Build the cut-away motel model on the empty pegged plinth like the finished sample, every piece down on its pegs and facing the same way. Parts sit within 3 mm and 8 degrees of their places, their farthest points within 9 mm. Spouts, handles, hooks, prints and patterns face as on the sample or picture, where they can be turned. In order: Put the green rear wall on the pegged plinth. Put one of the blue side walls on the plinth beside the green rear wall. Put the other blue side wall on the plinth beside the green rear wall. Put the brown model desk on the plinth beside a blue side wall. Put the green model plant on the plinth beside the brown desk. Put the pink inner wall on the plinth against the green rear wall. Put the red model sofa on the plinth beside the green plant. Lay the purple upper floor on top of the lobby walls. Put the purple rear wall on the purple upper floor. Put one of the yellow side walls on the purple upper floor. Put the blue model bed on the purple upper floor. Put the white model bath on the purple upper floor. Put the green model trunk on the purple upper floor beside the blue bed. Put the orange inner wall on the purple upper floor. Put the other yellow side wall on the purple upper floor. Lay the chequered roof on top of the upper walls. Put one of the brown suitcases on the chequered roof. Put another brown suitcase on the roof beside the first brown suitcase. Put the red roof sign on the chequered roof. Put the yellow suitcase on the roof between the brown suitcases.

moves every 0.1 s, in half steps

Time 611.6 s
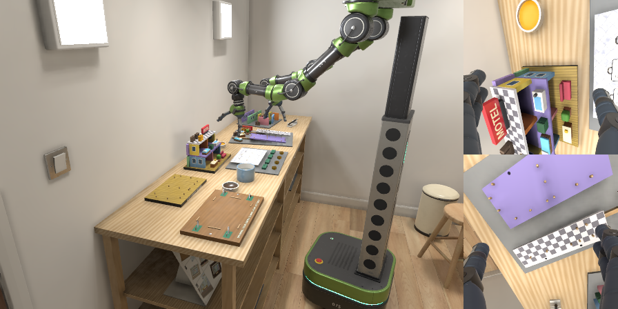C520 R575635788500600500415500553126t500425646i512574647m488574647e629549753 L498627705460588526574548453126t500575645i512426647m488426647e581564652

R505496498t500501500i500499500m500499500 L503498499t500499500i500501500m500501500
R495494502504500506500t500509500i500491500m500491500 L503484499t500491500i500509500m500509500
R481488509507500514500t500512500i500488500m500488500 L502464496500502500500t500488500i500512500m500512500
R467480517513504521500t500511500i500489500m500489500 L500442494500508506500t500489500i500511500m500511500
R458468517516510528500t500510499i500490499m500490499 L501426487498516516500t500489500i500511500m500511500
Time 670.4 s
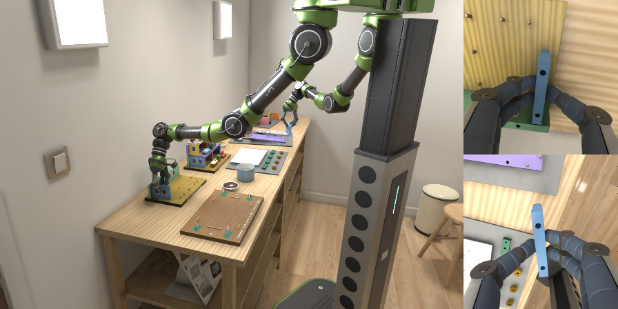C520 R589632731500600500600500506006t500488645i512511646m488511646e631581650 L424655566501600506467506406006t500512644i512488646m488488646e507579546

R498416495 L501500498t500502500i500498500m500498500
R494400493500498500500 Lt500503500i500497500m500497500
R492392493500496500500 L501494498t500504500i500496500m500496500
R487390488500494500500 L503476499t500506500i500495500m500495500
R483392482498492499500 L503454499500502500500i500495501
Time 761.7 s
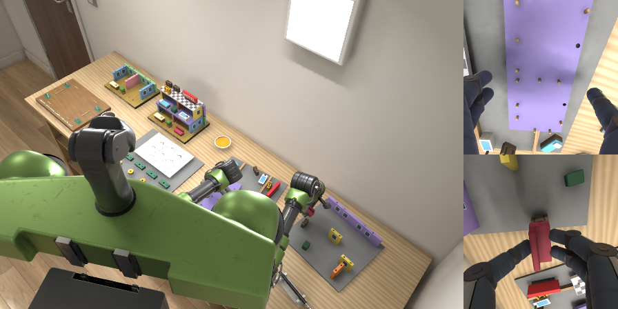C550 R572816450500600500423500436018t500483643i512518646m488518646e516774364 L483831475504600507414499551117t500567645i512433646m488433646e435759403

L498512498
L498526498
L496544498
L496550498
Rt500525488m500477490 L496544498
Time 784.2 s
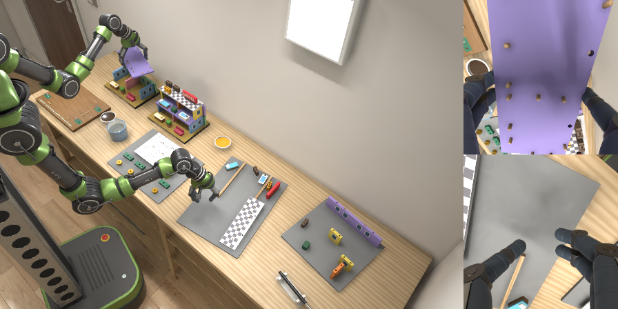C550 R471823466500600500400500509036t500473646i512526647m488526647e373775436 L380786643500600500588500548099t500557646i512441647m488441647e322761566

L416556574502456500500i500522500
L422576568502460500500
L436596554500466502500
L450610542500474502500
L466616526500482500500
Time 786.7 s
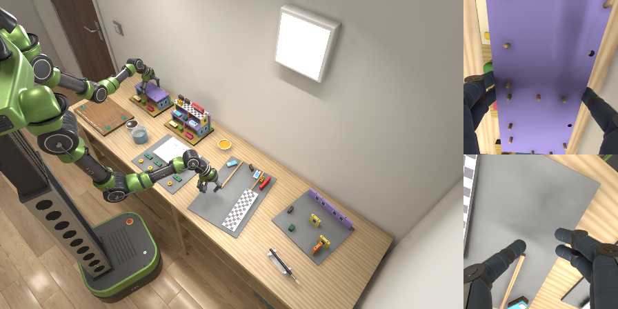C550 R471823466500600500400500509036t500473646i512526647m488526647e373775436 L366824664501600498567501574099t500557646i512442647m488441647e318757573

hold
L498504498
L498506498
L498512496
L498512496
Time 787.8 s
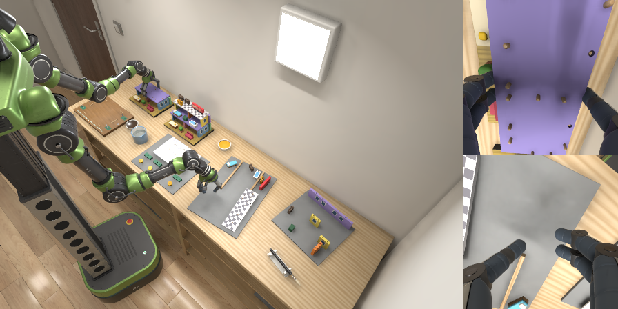C550 R471823466500600500400500509036t500473646i512526647m488526647e373775436 L366827664501600499567500574099t500557646i512441646m488441647e318757574

hold
R508486494 L498504496t500486501i500511501m500511501
R520472488 L500502498t500499500i500500501m500500501
R546464476 L500500498t500502500i500499500m500499500
R570468466 L500498500500500500500t500503500i500498500m500498500
R590476454 Lt500504500i500497500m500497500
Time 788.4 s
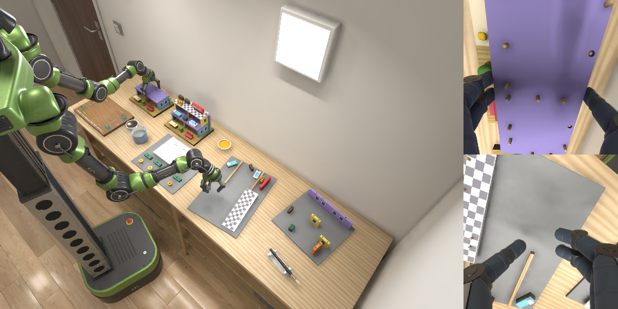C550 R477818463500600500400500509036t500473646i512526647m488526647e379774437 L366827664501600499567501574104t500560645i512439646m488439647e318757574

R600486446 L500492498t500508500i500493500m500493500
R598492446 L500474498
R590494448 L500452496i500498500m500498500
R572496458 L498422496502506500500
R554498468 L496402494504514498500
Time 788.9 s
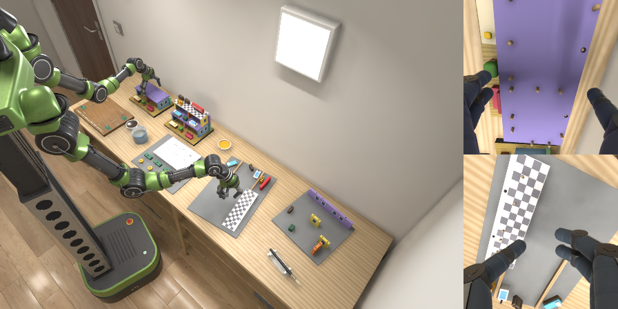C550 R497816453500600500400500509036t500473646i512526647m488526647e395767437 L366821664501600499568500574117t500568645i512433646m488433647e318758573

R532498480 L494402492508526498500
L492418490510536496500
L492444486510544496500
L492462488512546496500
L492478488512546498500
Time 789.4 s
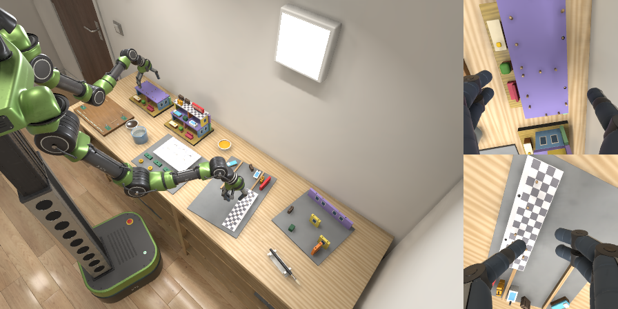C550 R501816450500600500400500509036t500473646i512526647m488526647e399766436 L365805663504600506584494554117t500568645i512433646m488433647e315760570

L492488488512546500500
L494494486514546500500
L494496488514546500500
L492498486514546500500
L492498486514546502500
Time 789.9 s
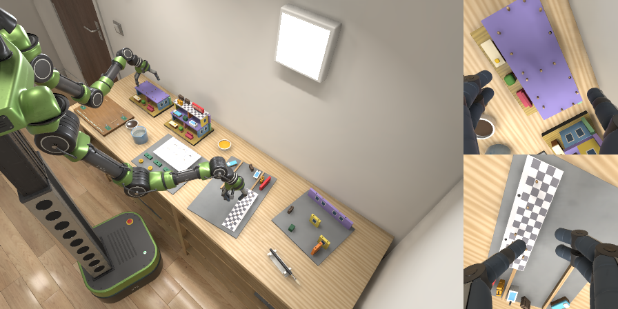C550 R501816450500600500400500509036t500473646i512526647m488526647e399766436 L364804660507599514597490522117t500568645i512433646m488433647e312762568

L492498486514546502500
L494498488516546504500
L492498488516546504500
L492500488516544504500
L492500486516544506500
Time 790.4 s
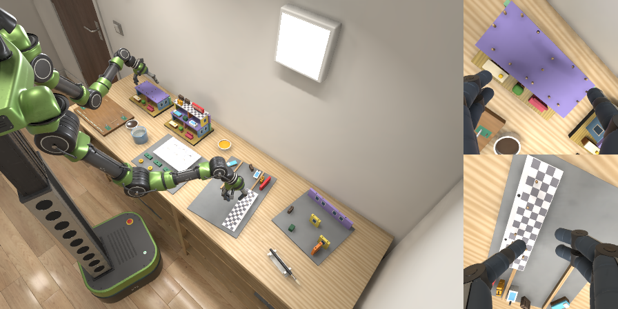C550 R501816450500600500400500509036t500473646i512526647m488526647e399766436 L363804658511597523599492488117t500568645i512433646m488433647e310763567

L492500486516544506500
L492498486516544508500
L492498488516544508500
L494498488516544508500
L494500488518544510500
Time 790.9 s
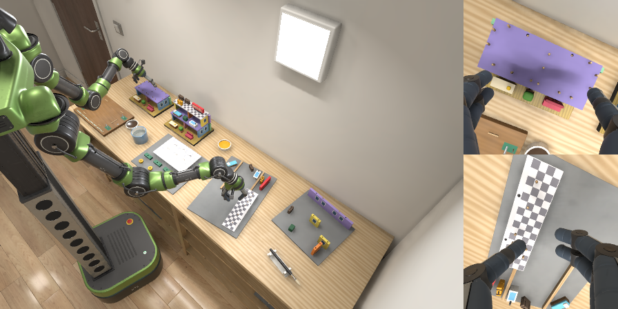C550 R501816450500600500400500509036t500473646i512526647m488526647e399766436 L362804656514594530590501456117t500568645i512433646m488433647e310764566

L494498488518544510500
L492498486518542512500
L492498486518542512500
L492500486520542512500
L492500488520542512500
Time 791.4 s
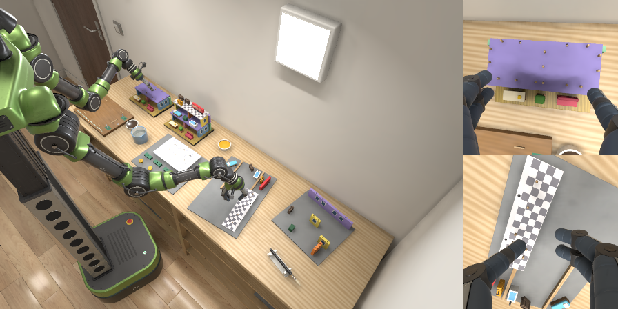C550 R501816450500600500400500509036t500473646i512526647m488526647e399766436 L361804654518591538571515431117t500568645i512433646m488433647e309765564

L492500488520542514500
L492498488520540516500
L494498486520540516500
L494498486520540516500
L494498486520540516500
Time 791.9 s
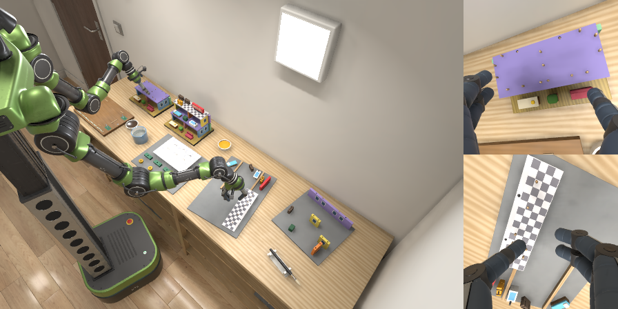C550 R501816450500600500400500509036t500473646i512526647m488526647e399766436 L360804652521586546545533417117t500568645i512433646m488433647e309767561

L492500486520540518500
L492500488522540518500
L492500488522538518500
L492500488522538520500
L494500488520534520500
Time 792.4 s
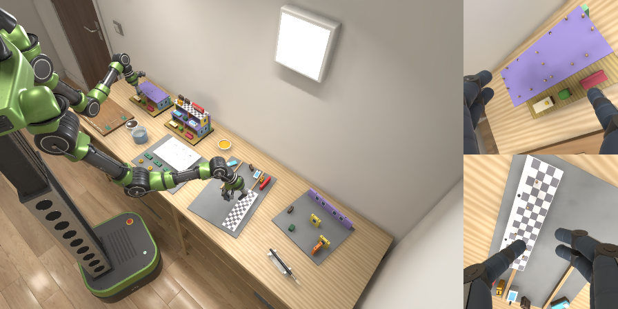C550 R501816450500600500400500509036t500473646i512526647m488526647e399766436 L358804649524582553515550415117t500568645i512433646m488433647e309769557

L494498490520532518500
L494498490516526514500
L494498492512520510500
L498498496508510506500
L498498498504504504500
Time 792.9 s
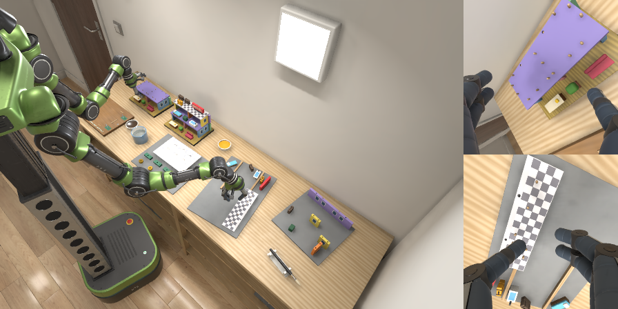C550 R501816450500600500400500509036t500473646i512526647m488526647e399766436 L357804648526578557494560420117t500568645i512433646m488433647e309770554

hold
hold
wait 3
L496500500
hold
hold
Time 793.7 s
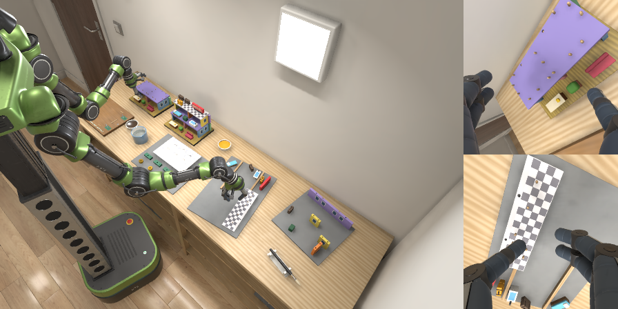C550 R501816450500600500400500509036t500473646i512526647m488526647e399766436 L357804648526578557494560421117t500568645i512433646m488433647e309770554

hold
hold
B500498501
B499493504
B498487507
B497481510
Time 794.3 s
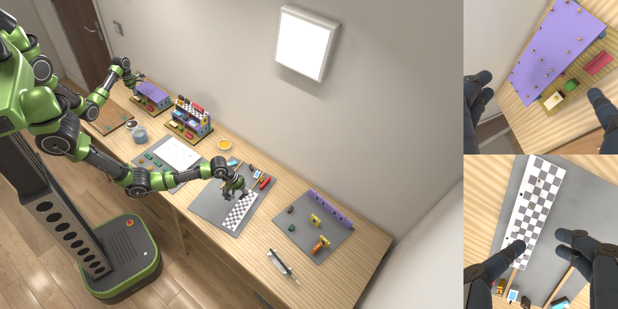C550 R503816450500600499400500508036t500473646i512526647m488526647e400766435 L356804646525578557495560420117t500568645i512433646m488433647e309770551

B496475513
B496470516
B495465518
B495460521
B494455523
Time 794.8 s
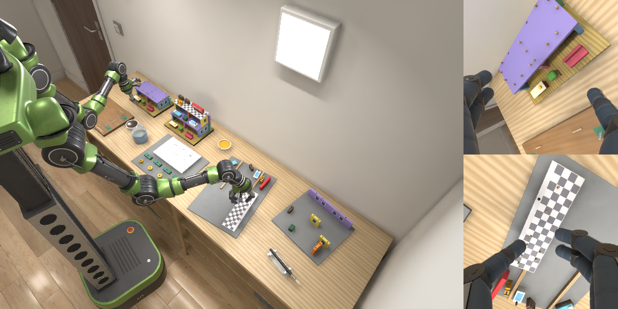C550 R511816447500600500400500502036t500473646i512526647m488526647e409766426 L352804633521578559500560420117t500568645i512433646m488433647e311770537

B494451526
B493447528
B493443530
B493439532
B492435534
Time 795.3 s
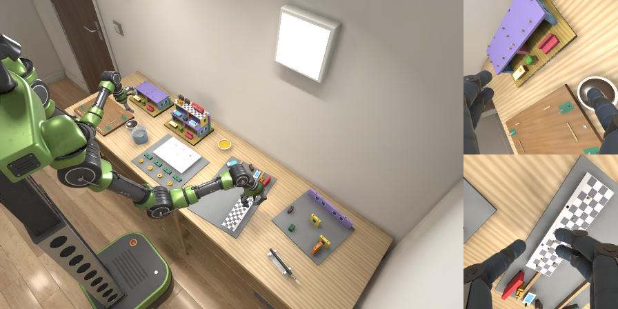C550 R523816443500600500400500492036t500473646i512526647m488526647e425766412 L348804613516578561507560421117t500568645i512433646m488433647e316770512

B492432536
B492430537
B492428538
B491426539
B491424540
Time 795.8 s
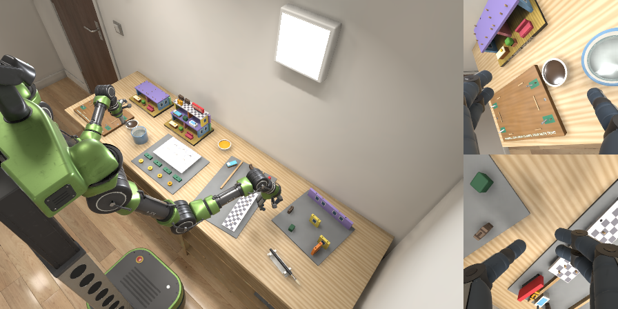C550 R544816440500600500402500478036t500473646i512526647m488526647e448766396 L345804582506578562519560423117t500568645i512433646m488433647e327770481

B491424540
B491423540
B491423540
B491423541
B491424540
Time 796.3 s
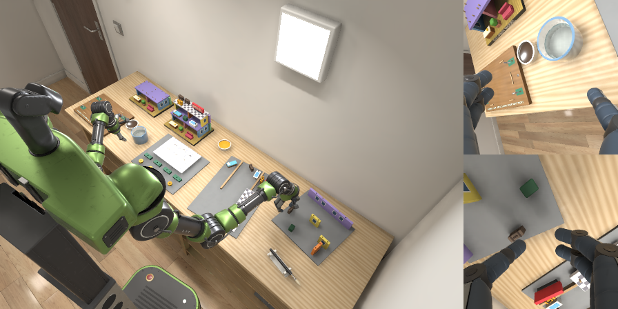C550 R564816439500600500407500464036t500473646i512526647m488526647e475766382 L346804551497578563530561426117t500568645i512433646m488433647e344770448

B492424540
B492426539
B492428538
B491431536
B492433535
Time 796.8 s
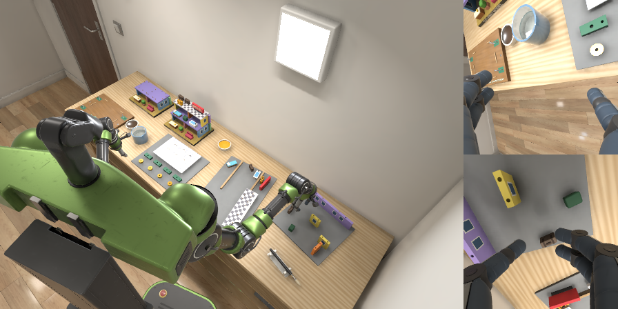C550 R583816441500600500412500452036t500473646i512526647m488526647e503766372 L352804523489578562539561431117t500568645i512433646m488433647e363770420

B492436534
B493439532
B493443530
B493447528
B494452526
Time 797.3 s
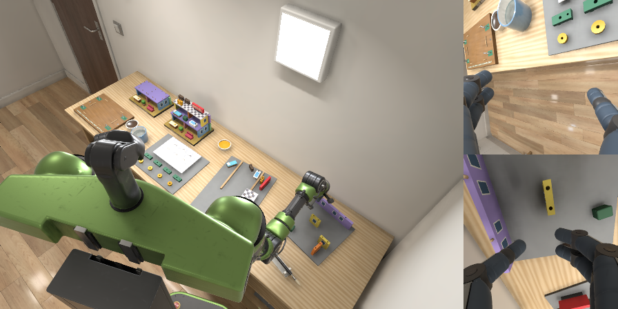C550 R598816445500600500418500442036t500473646i512526647m488526647e527766368 L360804501482578560547561436117t500568645i512433646m488433647e382770400

B494457523
B495461520
B495466518
B496471515
B497477512
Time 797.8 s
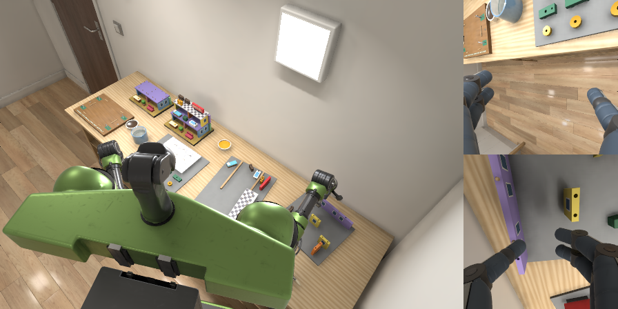C550 R606816448500600500422500437036t500473646i512526647m488526647e541766366 L365804488478578559551561439117t500568645i512433646m488433647e395770388

B498482509
B498488507
B499493504
hold
hold
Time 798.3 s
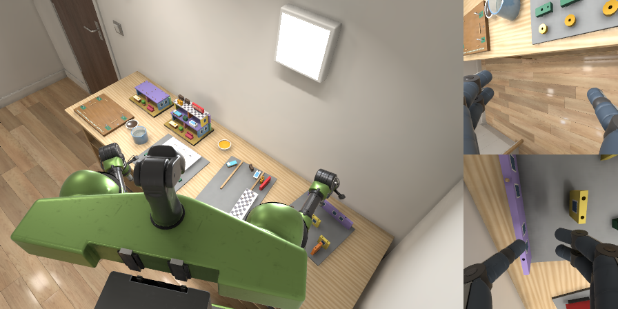C550 R609816449500600500423500436036t500473646i512526647m488526647e546766366 L367804485477578558552561440117t500568645i512433646m488433647e399770384

hold
hold
hold
hold
R520498500
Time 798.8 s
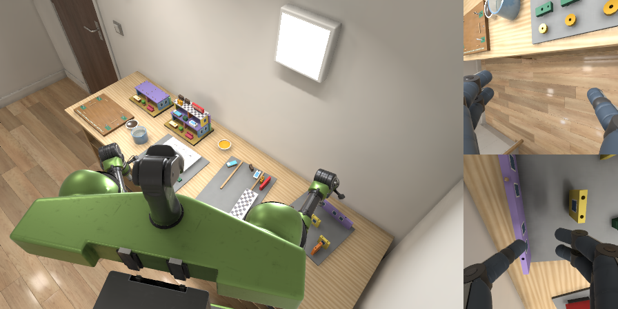C550 R608816449500600500423500436036t500473646i512526647m488526647e546766366 L366804485477578558552560440117t500568645i512433646m488433647e399770384

R540500502
R564512504
R574528502
R560542500
R534544498
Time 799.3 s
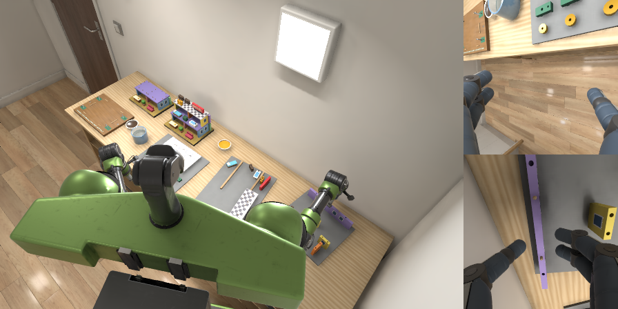C550 R621821450500600500423500436036t500473646i512526647m488526647e553761370 L366804485477578558552560440117t500568645i512433646m488433647e399770384

R512532498
hold
R498502498
hold
hold
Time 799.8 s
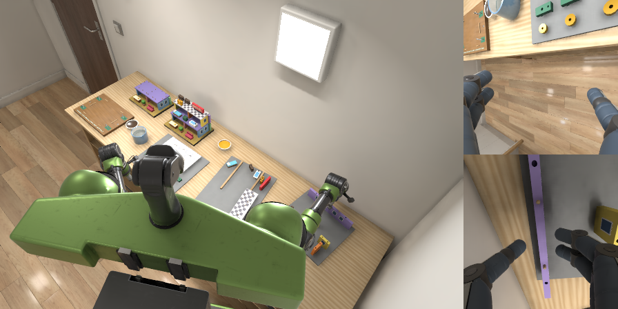C550 R621824449500600500423500436036t500473646i512526647m488526647e554760371 L366804485477578558552560440117t500568645i512433646m488433647e399770384

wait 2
R498508498t500505500i500496500m500496500
R496518498i500495500m500495500
R496530498t500506500i500495500m500495500
R498536498t500506500i500495500m500495500
R500532498t500505500i500495500m500495500
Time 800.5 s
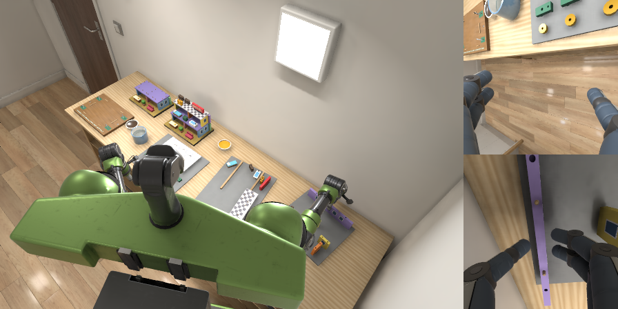C550 R621829450500600500423500436024t500479646i512520647m488520647e554760371 L366804485477578558552560440117t500568645i512433646m488433647e399770384

R500522498t500506500i500495500m500495500
R500510498t500506500i500495500m500495500
Rt500506500i500495500m500495500
Ri500495500m500495500
Rt500501500i500499500m500499500
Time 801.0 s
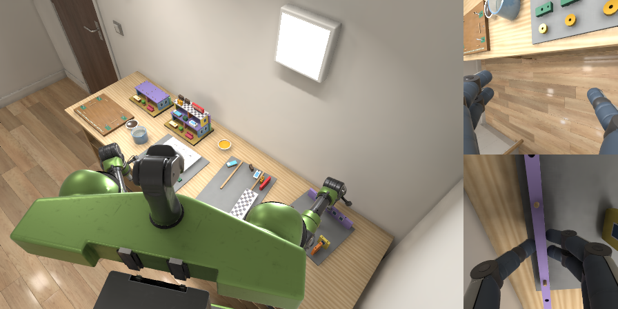C550 R621832450500600500423500436010t500487646i512514647m488514647e554760371 L366804485477578558552560440117t500568645i512433646m488433647e399770384

Rt500509495i500494497m500494497
Rt500516492i500489495m500489495
R500488498t500517491i500487494m500487494
R500466498t500518491i500485494m500485494
R498436500t500519490i500483493m500483493
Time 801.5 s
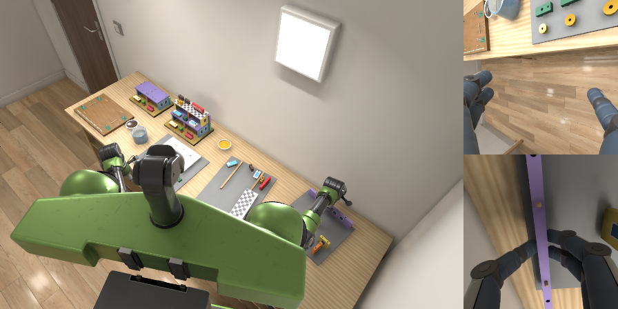C550 R621830450500600500423500436006t500490644i512513646m488513646e554760371 L366804485477578558552560440117t500568645i512433646m488433647e399770384

R498408500t500520489i500482492m500482492
R494388502
R492374504500498500500
R488366508t500520489
R484364514
